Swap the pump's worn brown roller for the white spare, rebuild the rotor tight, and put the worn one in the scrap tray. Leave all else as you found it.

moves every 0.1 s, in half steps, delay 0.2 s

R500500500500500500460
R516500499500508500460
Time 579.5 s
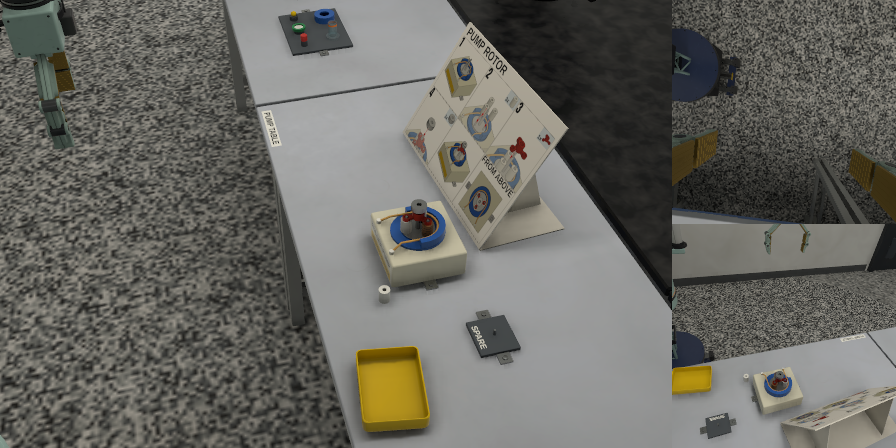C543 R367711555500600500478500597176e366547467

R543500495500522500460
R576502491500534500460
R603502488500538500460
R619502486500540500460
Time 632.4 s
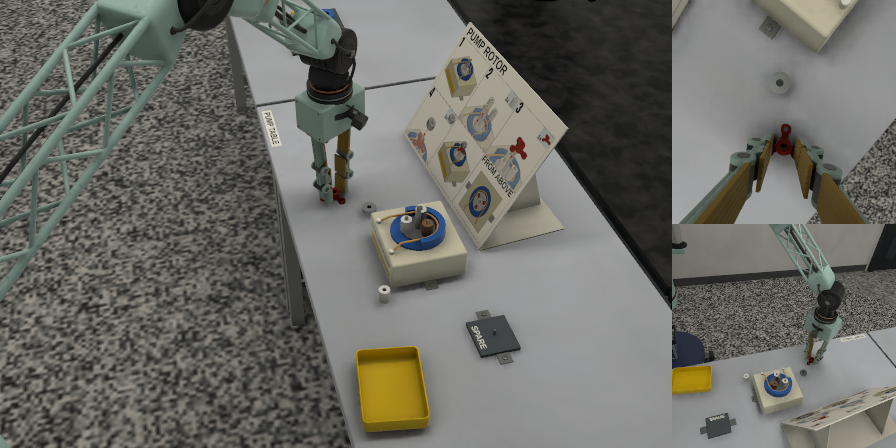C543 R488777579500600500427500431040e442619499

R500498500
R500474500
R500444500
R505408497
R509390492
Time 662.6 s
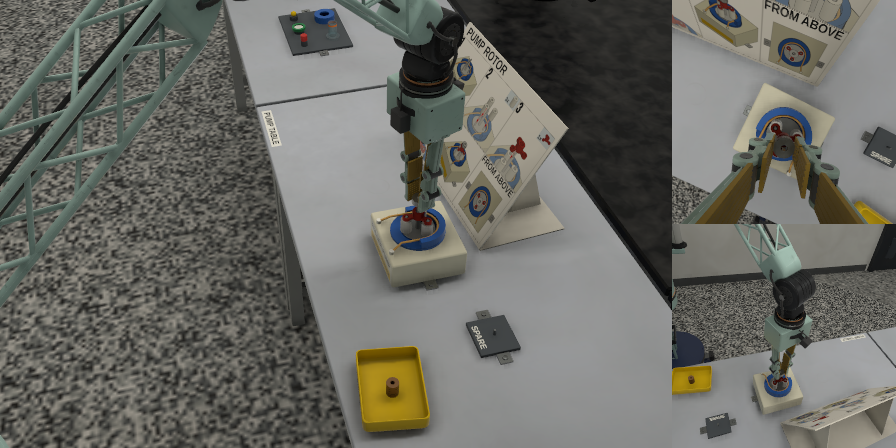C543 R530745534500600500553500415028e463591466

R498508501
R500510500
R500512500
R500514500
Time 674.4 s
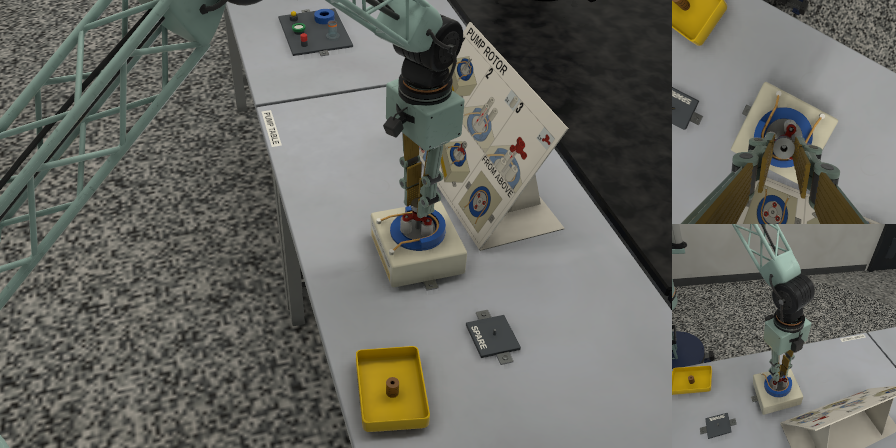C543 R529748534500600500459500591029e464592467

R502498499500582500500
R502498499500584500500
R500498500500584500500
R500498500500584500500
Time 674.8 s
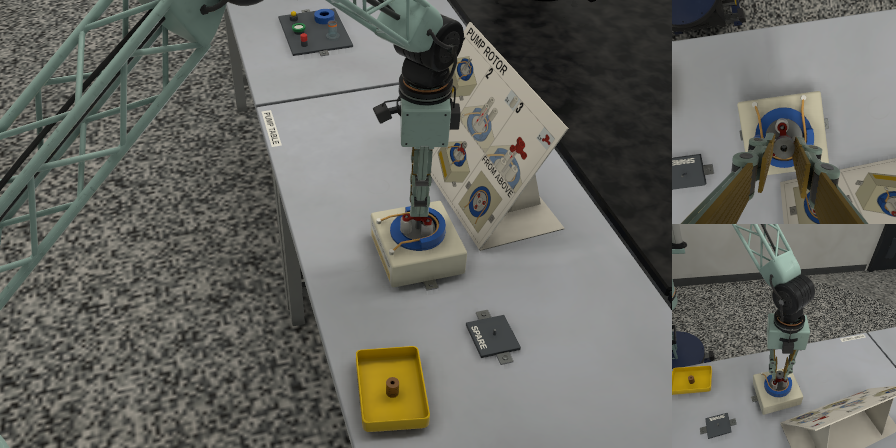C543 R529748534500600500512500599029e464592467

R500498500500582500500
R502498499500582500500
R502498499500584500500
R500498500500584500500
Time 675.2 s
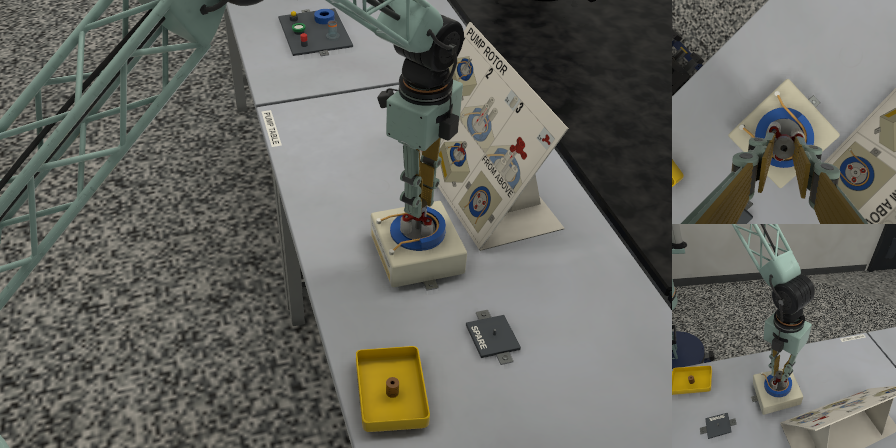C543 R529748534500600500567500574029e464592467

R500498500500584500500
R500498500500576500500
R502498499500546500500
hold
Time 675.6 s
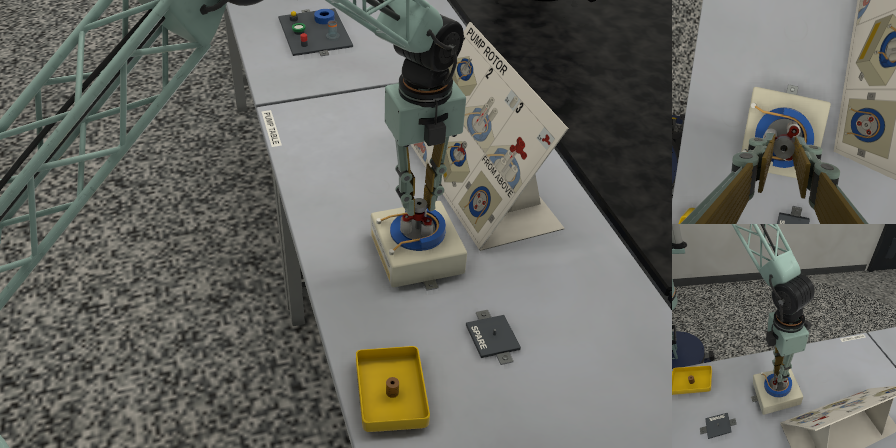C543 R529748534500600500599500514029e464592467

hold
R500498500500500500512
hold
hold
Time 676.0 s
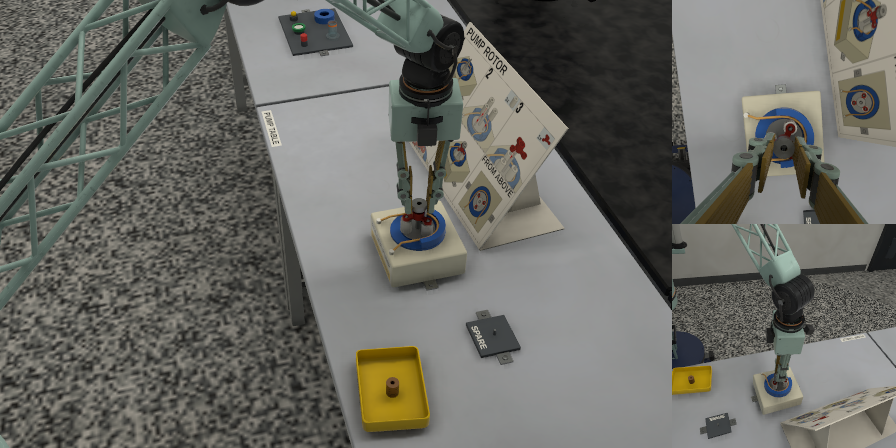C543 R529748534500600500600500501029e464592467

hold
hold
R500500500500478500500
R500500500500446500500
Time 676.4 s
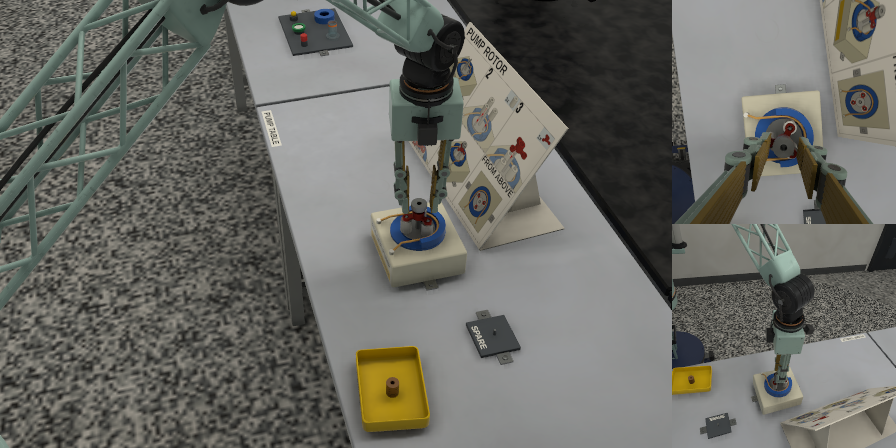C543 R530748534500600500600500501041e464592467

R500500500500422500500
R500500500500416500500
R500500500500416500500
R500500500500416500500
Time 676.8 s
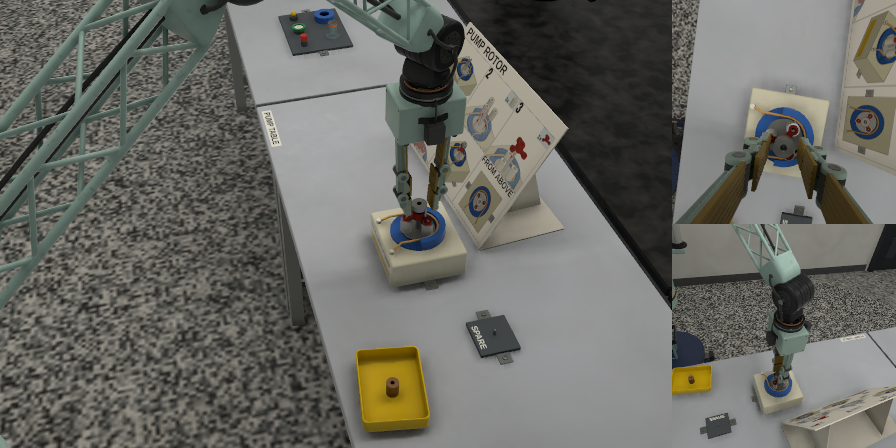C543 R530748534500600500594500534041e464592467

R500500500500416500500
R500500500500418500500
R500500500500418500500
R500500500500416500500
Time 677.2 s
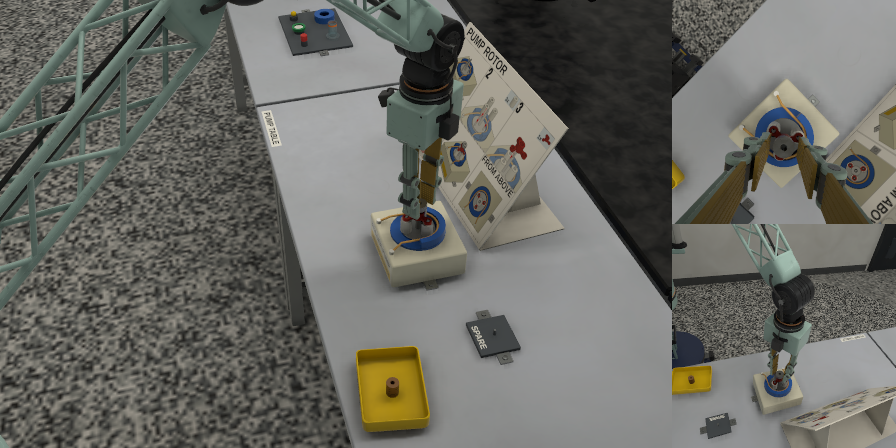C543 R530748534500600500550500586041e464592467

R500500500500416500500
R500500500500418500500
R500500500500418500500
R500500500500416500500
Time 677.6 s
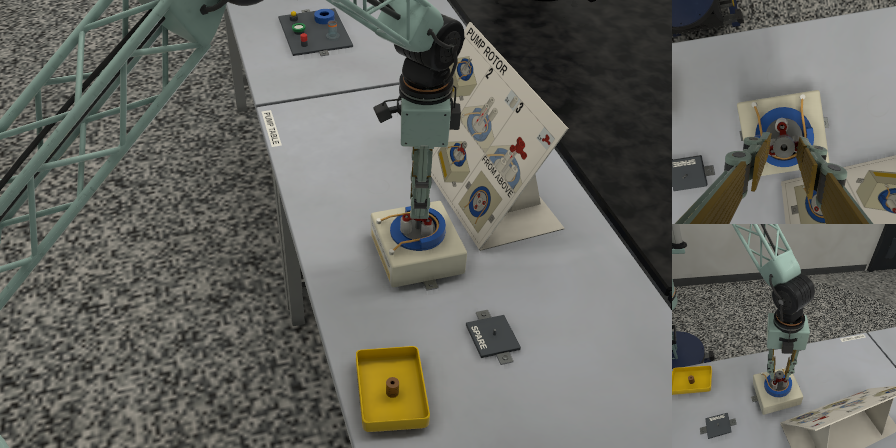C543 R530748534500600500499500600041e464592467

R500500500500416500500
R500500500500418500500
R500500500500418500500
R500500500500416500500
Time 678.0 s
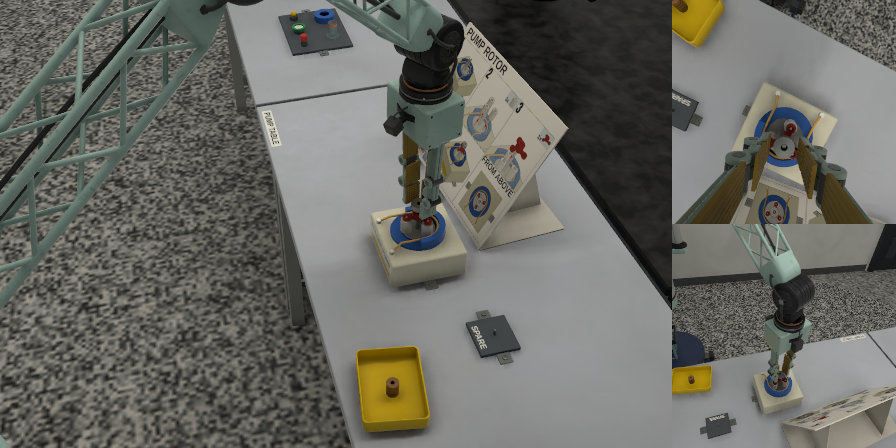C543 R530748534500600500441500581041e464592467

R500500500500416500500
R500500500500418500500
R500500500500418500500
R500500500500416500500
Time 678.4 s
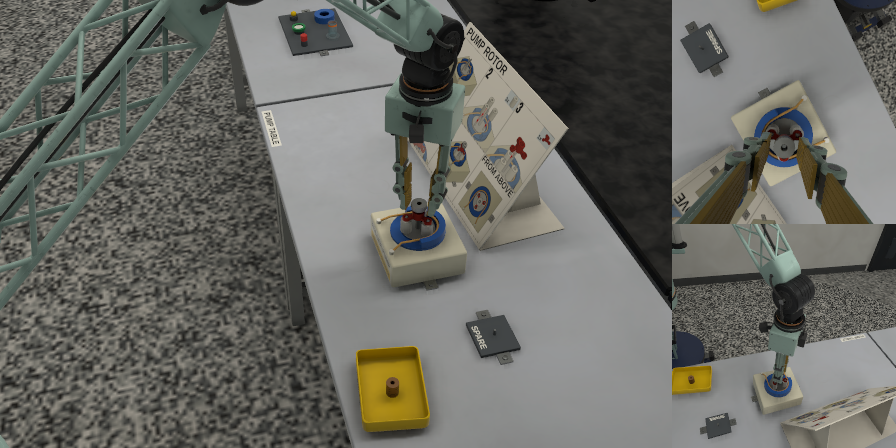C543 R530748534500600500405500532041e464592467

R500500500500416500500
R500500500500418500500
R500500500500418500500
R500500500500416500500
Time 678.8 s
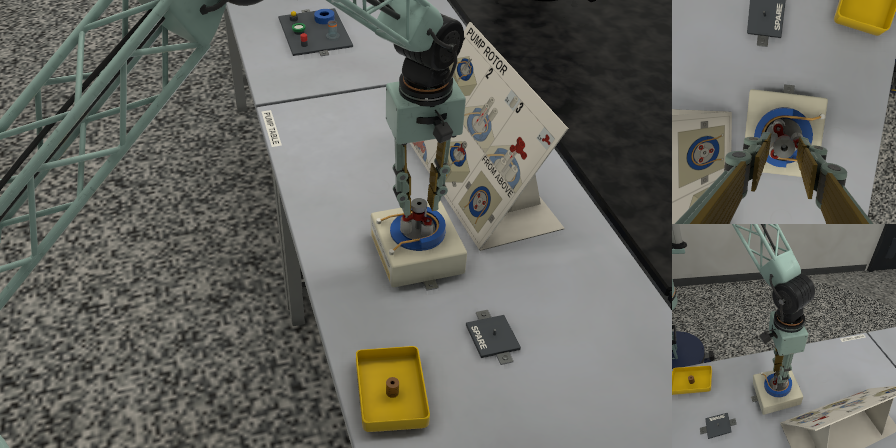C543 R530748534500600500404500472041e464592467

R500500500500416500500
R500500500500418500500
R500500500500418500500
R500500500500418500500
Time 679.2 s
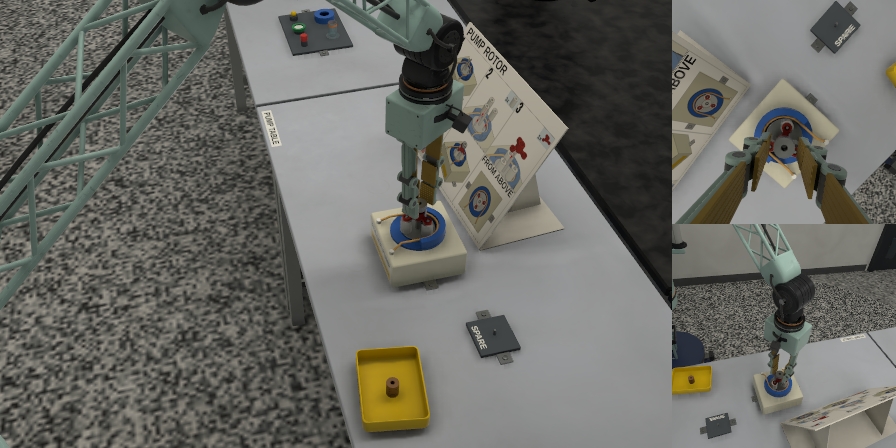C543 R530748534500600500438500421041e464592467

R500500500500416500500
R500500500500416500500
R500500500500418500500
R500500500500420500500
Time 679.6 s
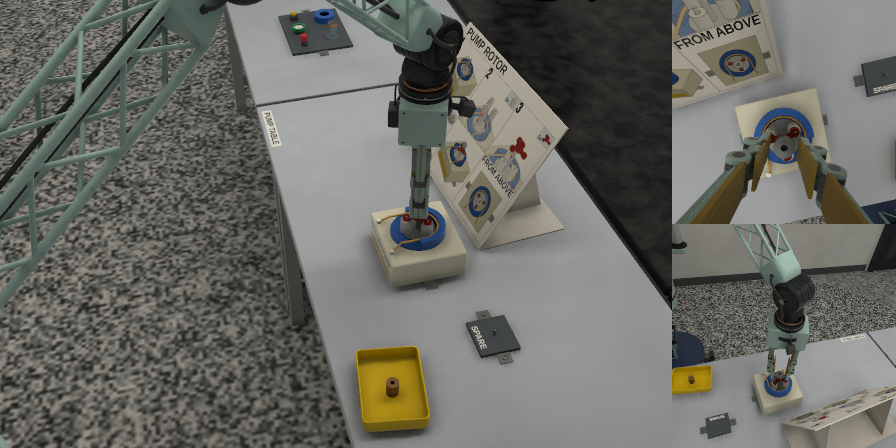C543 R530748534500600500502500400041e463592467

R500500500500444500500
hold
R500500500500496500500
hold
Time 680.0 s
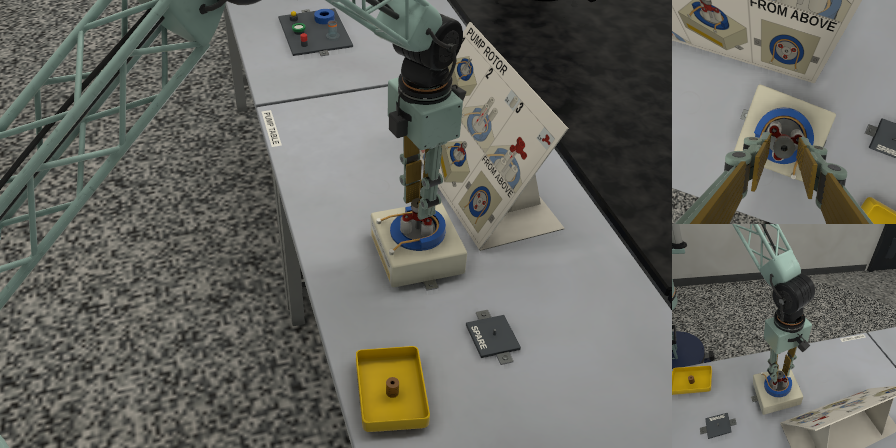C543 R529748534500600500548500412041e463592467

hold
R500500500500502500460
hold
hold
hold
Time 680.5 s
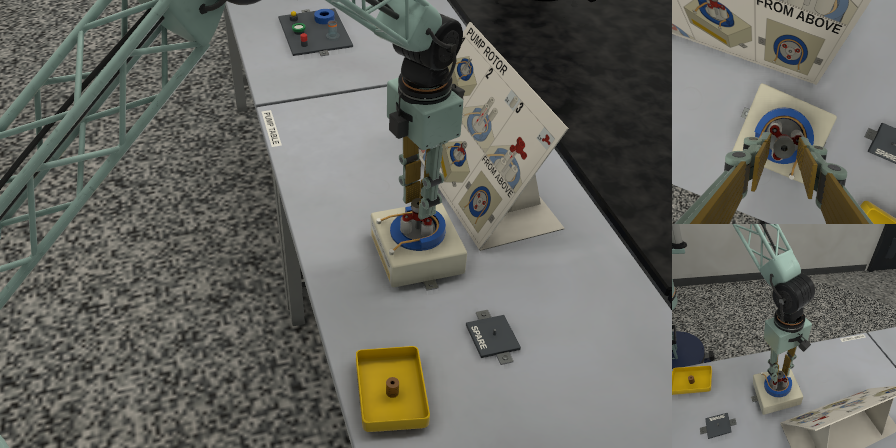C543 R529748534500600500548500412041e463592467

hold
hold
R500500500500502500500
R500500500500528500500
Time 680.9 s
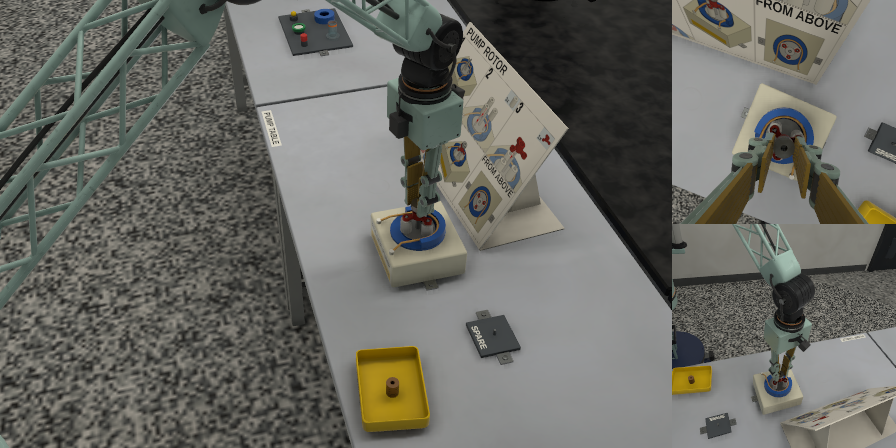C543 R530748534500600500548500412029e463592467

R500500500500560500500
R500500500500578500500
R500500500500582500500
R500500500500584500500
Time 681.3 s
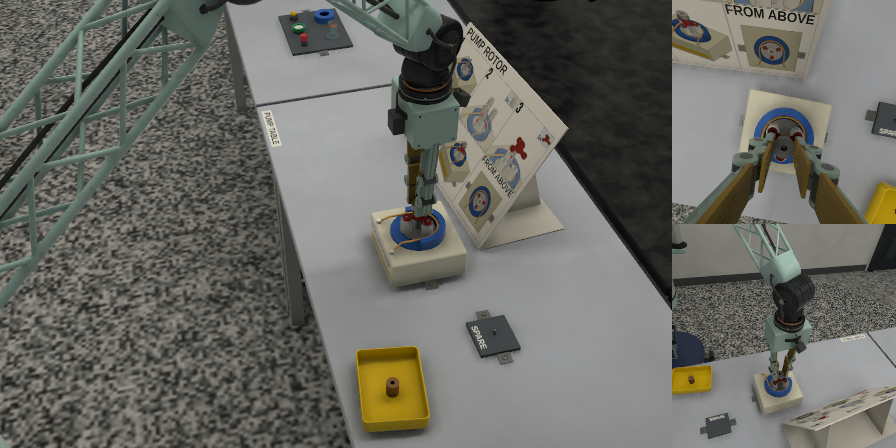C543 R530748534500600500514500401029e463592467

R500500500500584500500
R500500500500584500500
R500500500500584500500
R500500500502582499500
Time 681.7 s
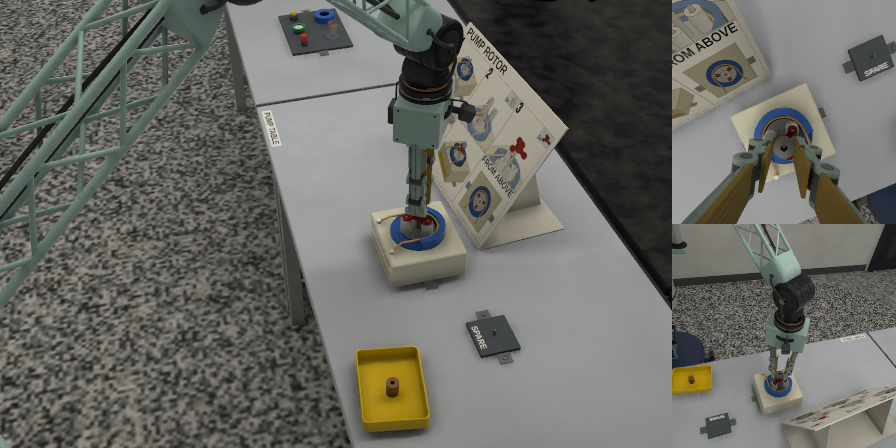C543 R530748534500600499454500411029e464592467

R500500500502582499500
R500500500500584500500
R500500500500584500500
R500500500500584500500
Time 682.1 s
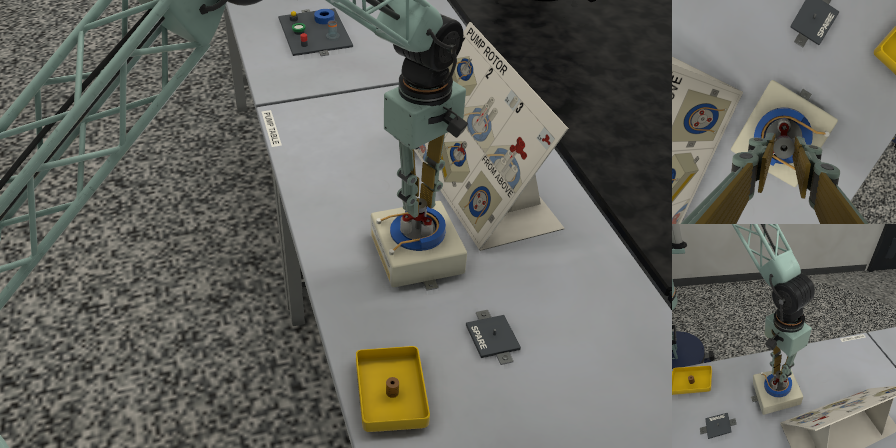C543 R530748534500600500411500454029e464592467

R500500500500582500500
R500500500500584500500
R500500500500584500500
R500500500500584500500
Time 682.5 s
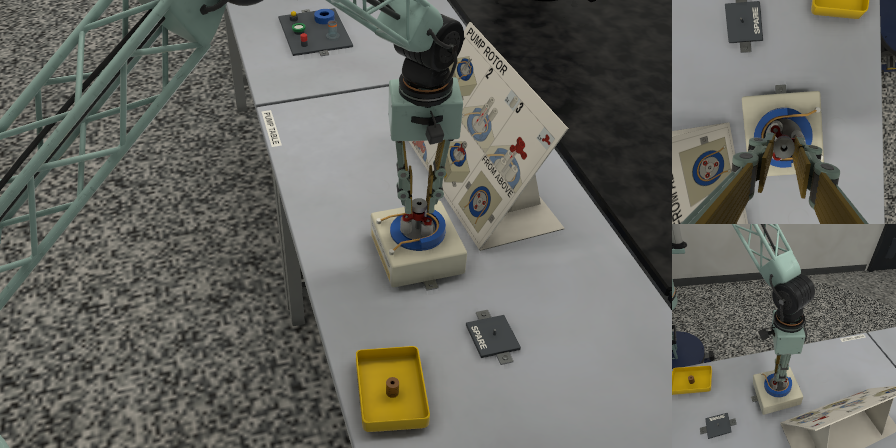C543 R529748534500600500400500506029e464592467

R500500500500582500500
R500500500500582500500
R500500500500584500500
R500500500500584500500
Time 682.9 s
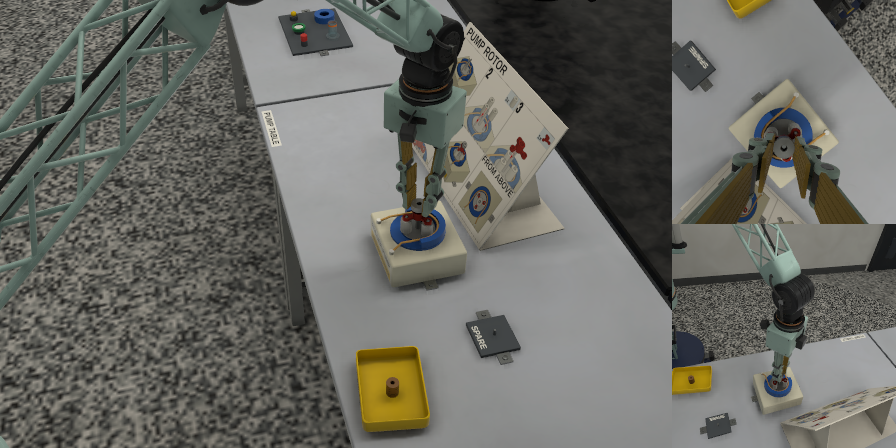C543 R529748534500600500422500562029e464592467

R502500499500584500500
R502500499500584500500
R502500499500584500500
R500500500500582500500
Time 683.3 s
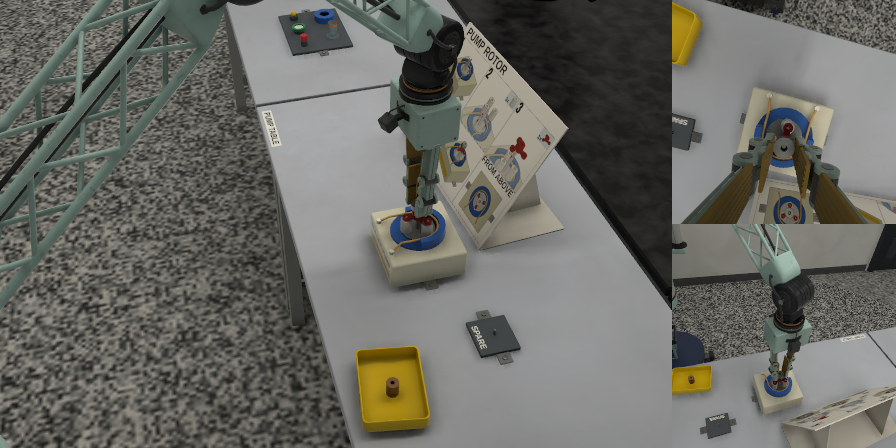C543 R529748534500600500480500598029e464592467

R500500500499582498500
R502500499500584500500
R502500499500584500500
R502500499500582500500
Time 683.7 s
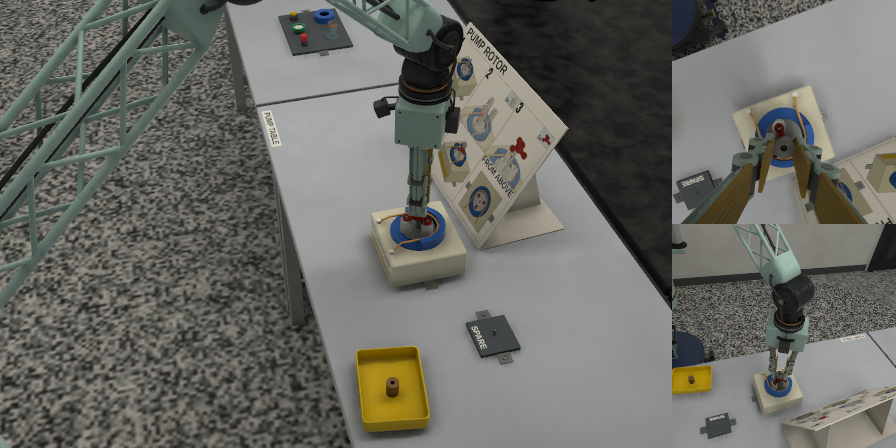C543 R529748534500600500540500591029e464592467

R502500499499584498500
R502500499500584500500
R502500499500584500500
R502500499500584500500
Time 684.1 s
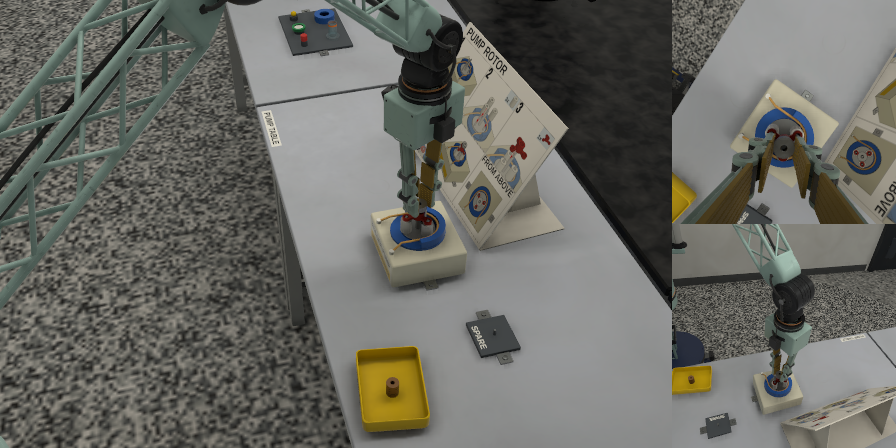C543 R529748534500600500586500551029e464592467

R502500499500578500500
R501500497500548500500
R502500499500518500500
hold
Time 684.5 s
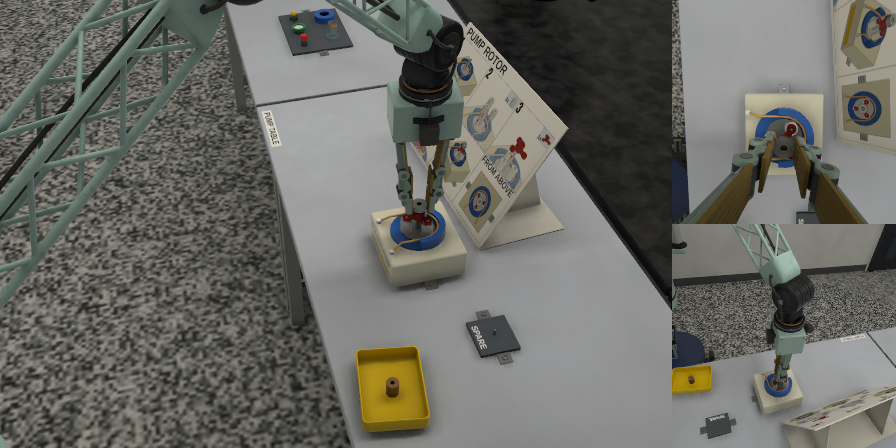C543 R529748534500600500600500502029e464592467

hold
R502500499500500500512
hold
hold
hold
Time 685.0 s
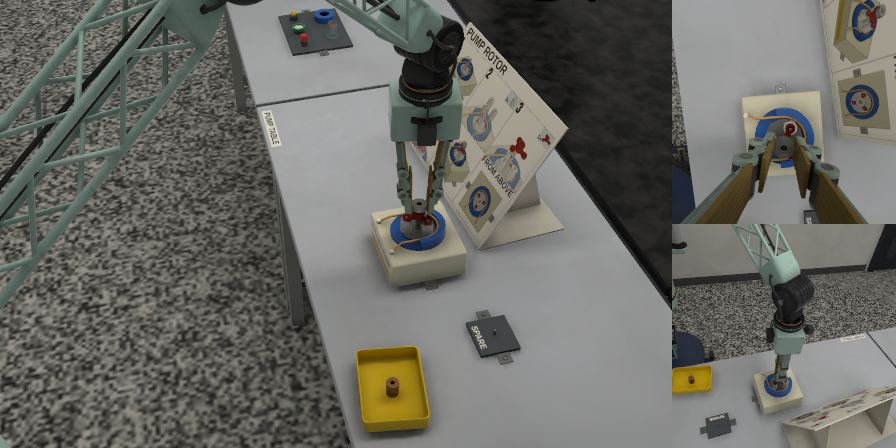C543 R529748534500600500600500501029e464592467

R497502499500492500500
R498500501500464500500
R500500500499434498500
R500500500499420498500
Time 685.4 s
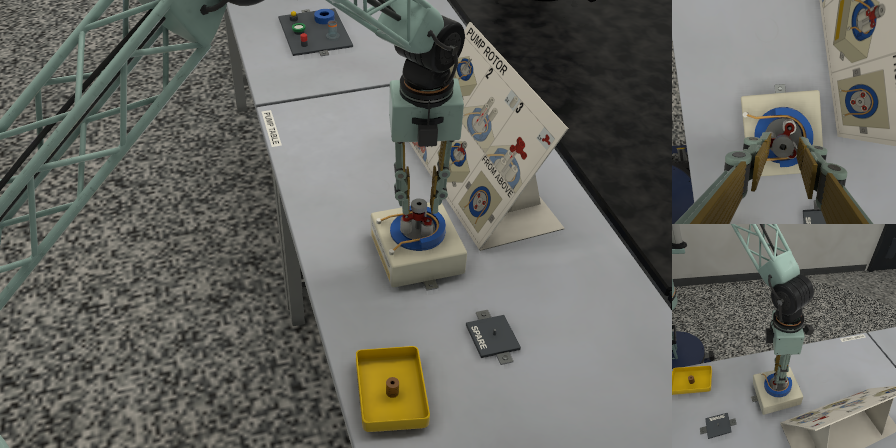C543 R530749534500600500600500505041e464592467

R500500500500416500500
R500500500498416501500
R500500500498416501500
R498502501500418500500
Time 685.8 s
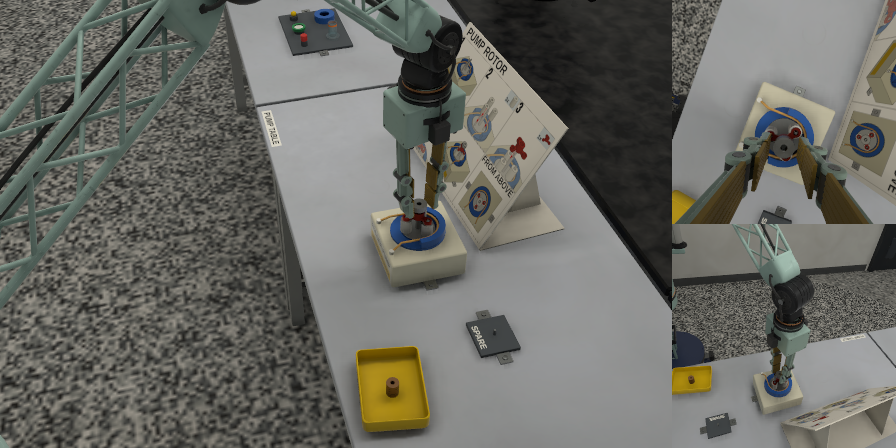C543 R530748534500600500580500560041e464592467

R500500500500418500500
R500498500500416500500
R500500500500416500500
R500500500500418500500
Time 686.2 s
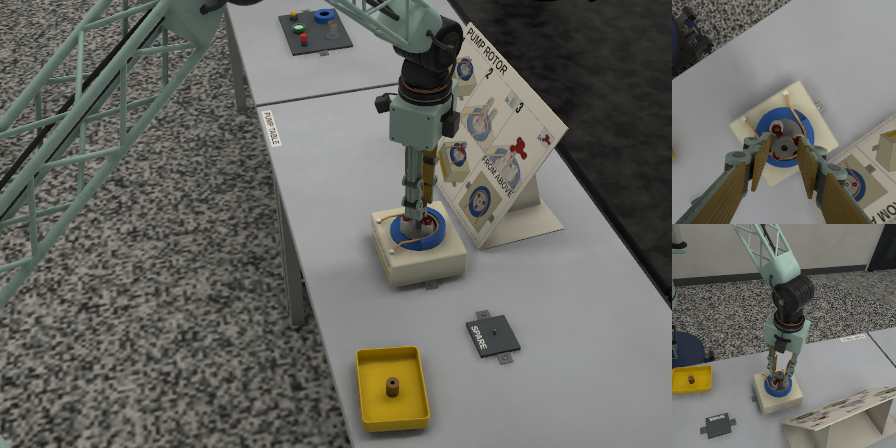C543 R529749534500600500538500592041e464592467

R500500500500418500500
R500500500500416500500
R500500500500416500500
R502500499500418500500
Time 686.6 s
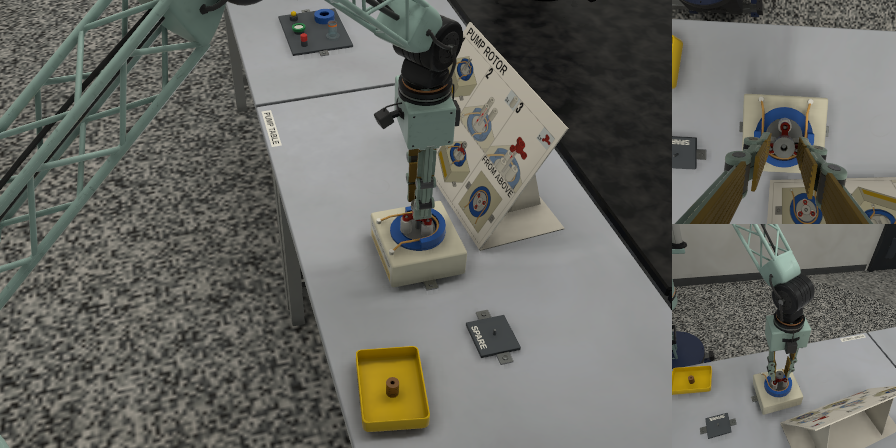C543 R529748534500600500478500598041e464592467

R500500500500418500500
R500500500500416500500
R500500500500416500500
R500500500500418500500
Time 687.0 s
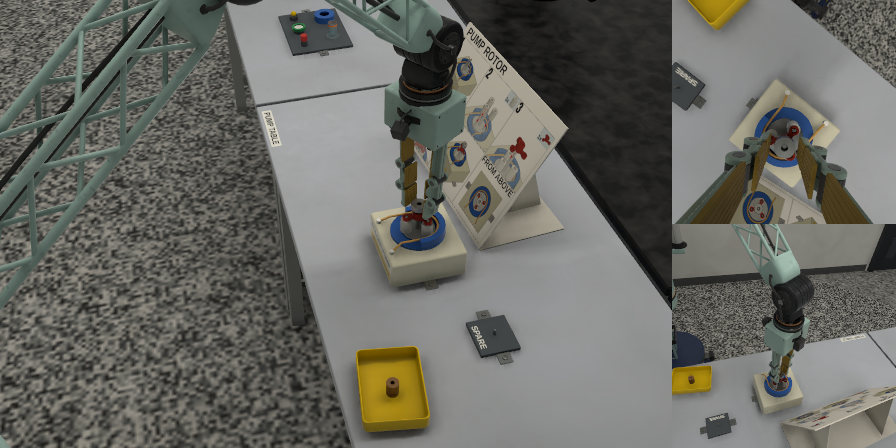C543 R530748534500600500421500561041e464592467

R500500500500418500500
R500500500500416500500
R500500500500416500500
R500500500500416500500
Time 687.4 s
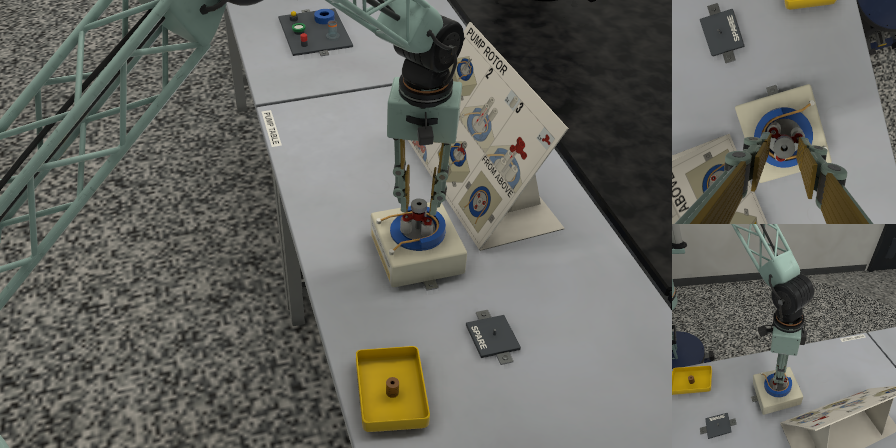C543 R530748534500600500401500512041e464592467

R500500500500418500500
R500500500500418500500
R500500500500416500500
R500500500500416500500
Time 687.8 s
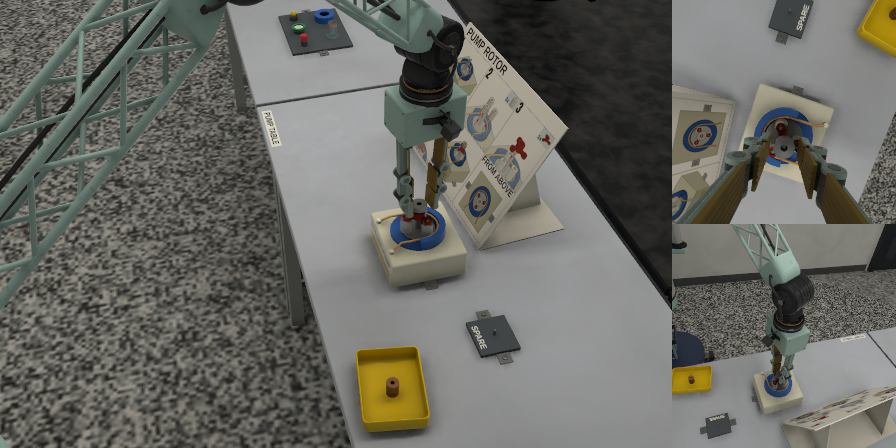C543 R530748534500600500412500452041e464592467

R500500500500418500500
R500500500500418500500
R500500500500416500500
R500500500500416500500
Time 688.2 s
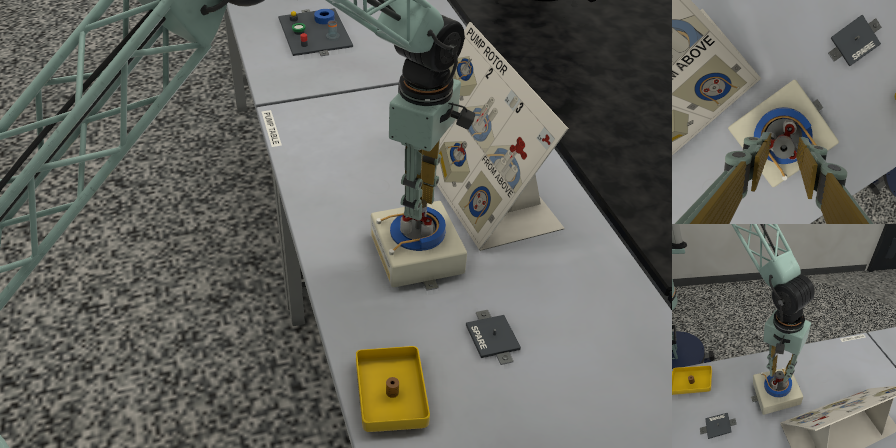C543 R530748534500600500463500407041e464593467

R500500500500416500500
R500500500500418500500
R500500500500428500500
R500500500500458500500
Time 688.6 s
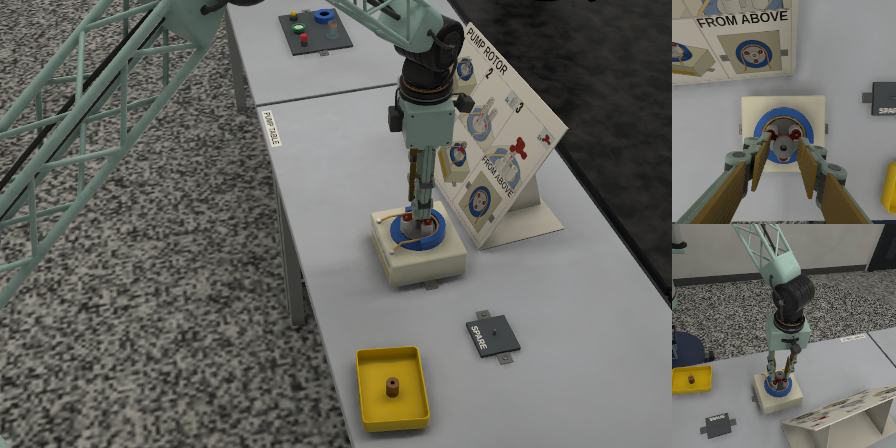C543 R530748534500600500516500401041e464593467

hold
hold
R500500500500502500460
hold
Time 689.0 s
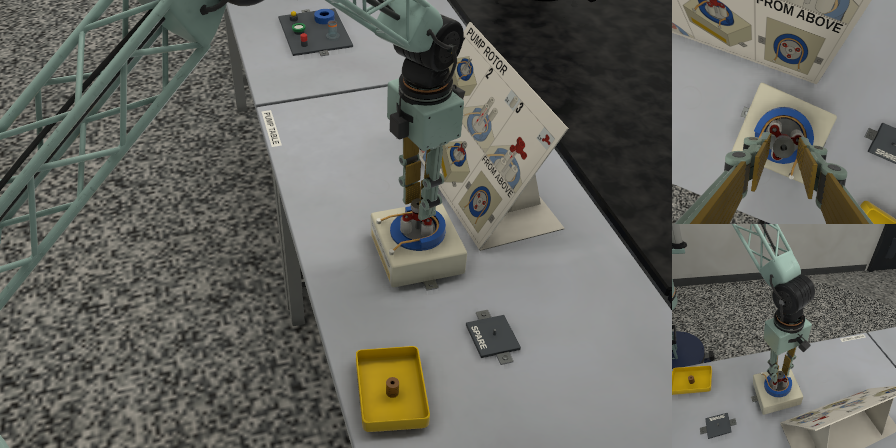C543 R529748534500600500548500413041e464593467

hold
hold
hold
hold
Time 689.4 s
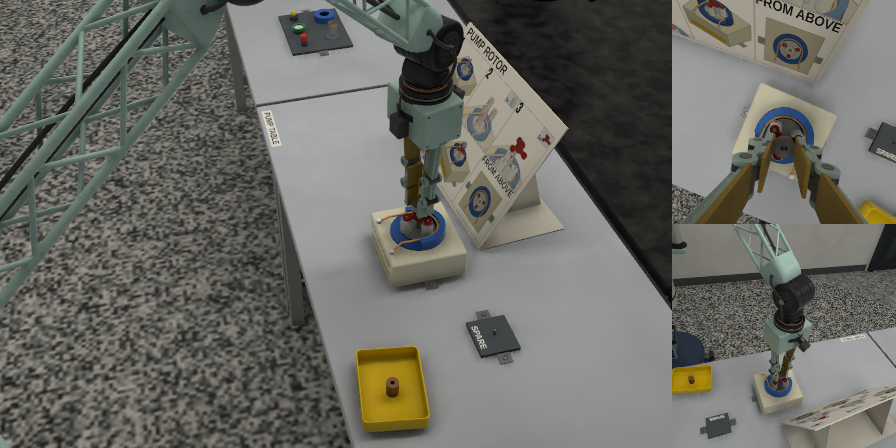C543 R529748534500600500548500412029e464593467

hold
R500500500500524500500
R500500500500558500500
R500500500500578500500
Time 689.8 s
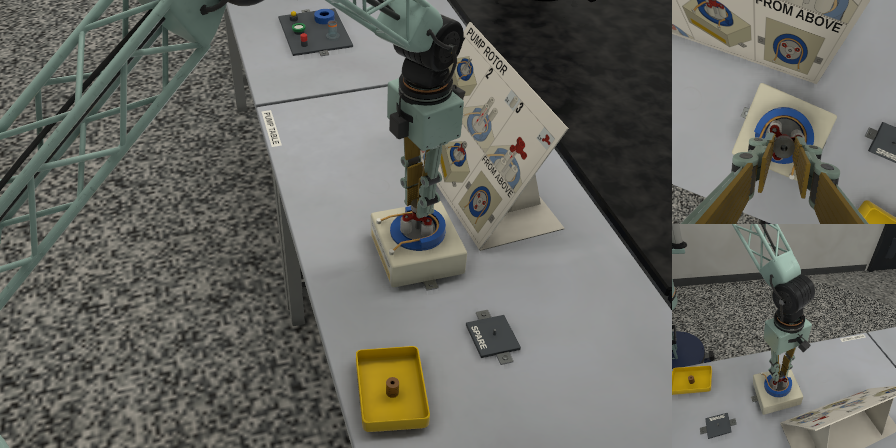C543 R529748534500600500547500411029e464593467

R500500500500582500500
R500500500500582500500
R500500500500584500500
R500500500500584500500
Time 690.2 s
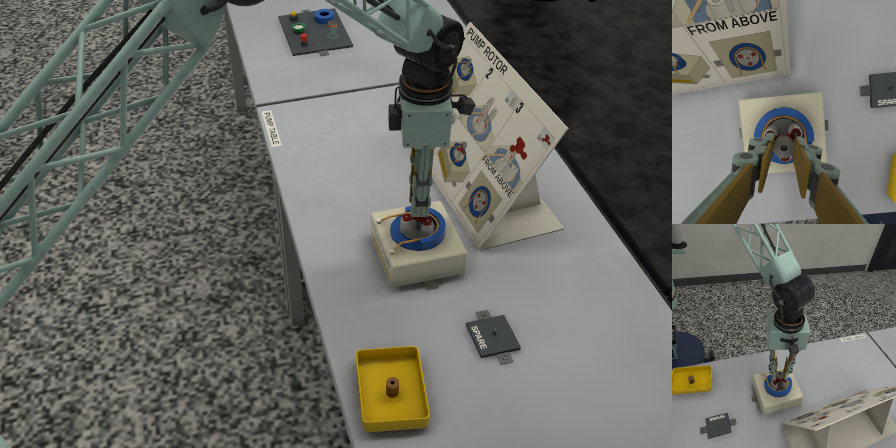C543 R529748534500600500492500400029e464593467

R500500500500584500500
R500500500500582500500
R500500500500582500500
R500500500500584500500
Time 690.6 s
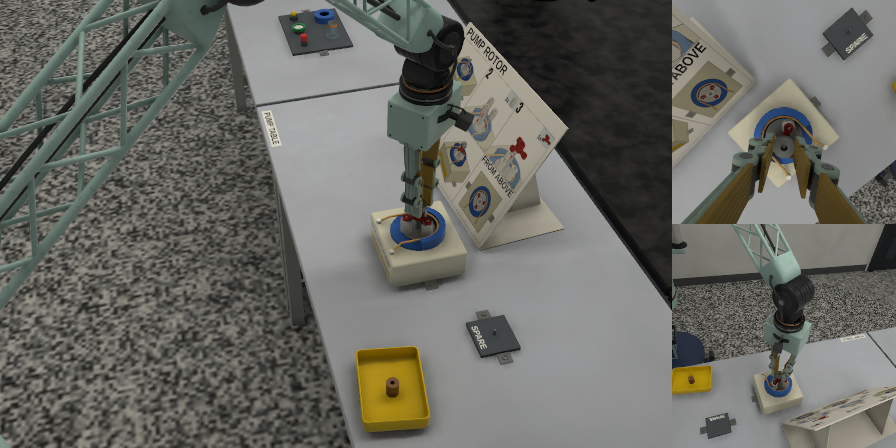C543 R529749534500600500436500423029e464593467

R500500500500584500500
R500500500500584500500
R500500500500582500500
R500500500500582500500
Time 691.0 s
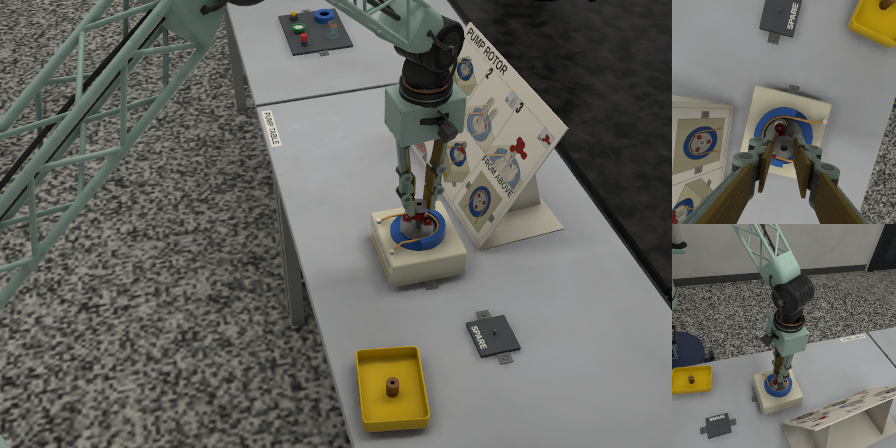C543 R529749534500600500403500474029e464592467

R500500500500584500500
R500500500500584500500
R500500500500584500500
R500500500500584500500
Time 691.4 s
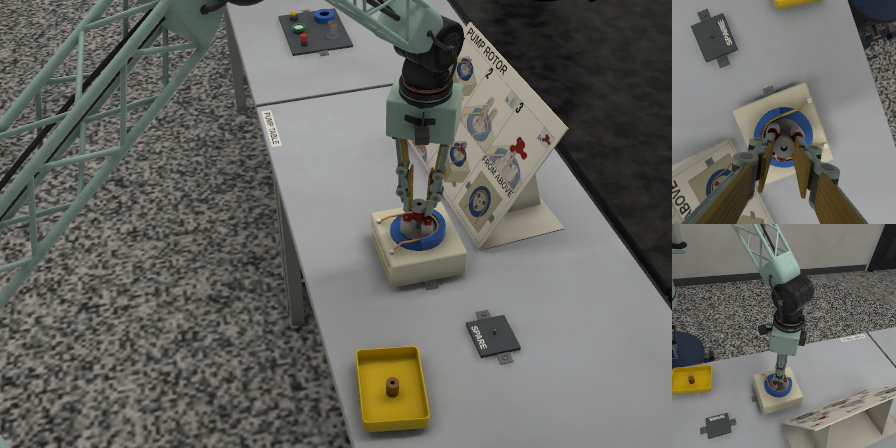C543 R529749534500600500406500535029e464592467

R500500500500584500500
R500500500500582500500
R500500500500582500500
R500500500500584500500
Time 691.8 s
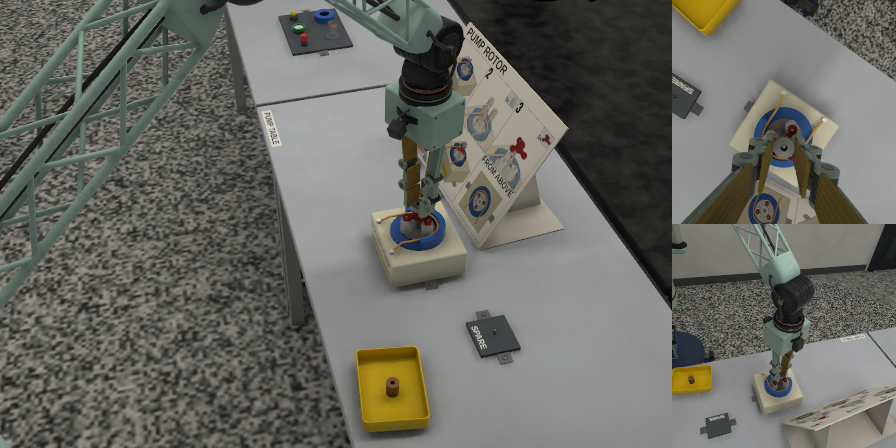C543 R529749534500600500444500583029e464592467

R500500500500584500500
R500500500500584500500
R500500500500582500500
R500500500500582500500
